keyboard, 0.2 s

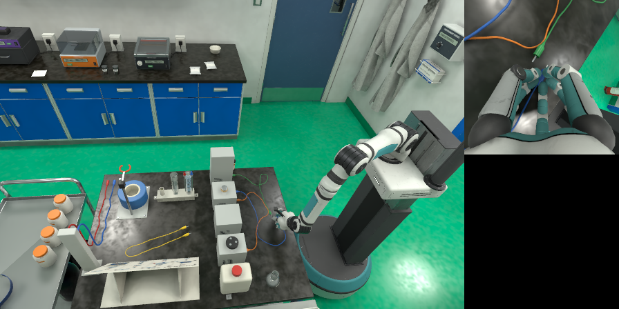R 359 1312 824, -22 75 62, 97 21 9, 13, tips 0 -15 147, 15 -5 146, 9 13 147, -6 13 145, -12 -6 145. Base. Camera 1330, 5 71 70, 100 -8 0

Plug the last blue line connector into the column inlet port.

> a1 f1 x2 index -1 0 0 middle -1 -1 0 ring 1 -1 -1
